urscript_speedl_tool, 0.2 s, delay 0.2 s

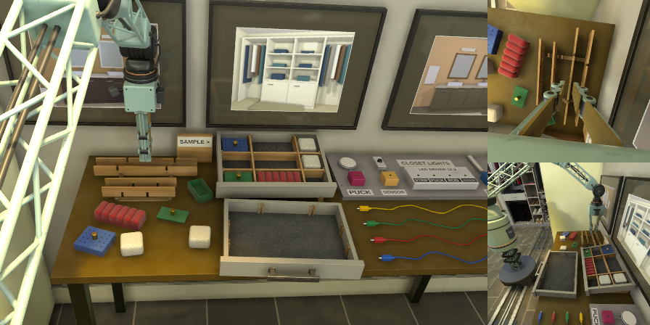R -236 773 1098, 0 100 -2, -8 2 100, 22. Camera 1633, 4 58 81, 100 -7 0

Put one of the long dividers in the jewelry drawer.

speedl(in_tool([-0.003, 0.000, 0.006, 0.00, 0.00, 0.00]), a=5)
rq_move(223)
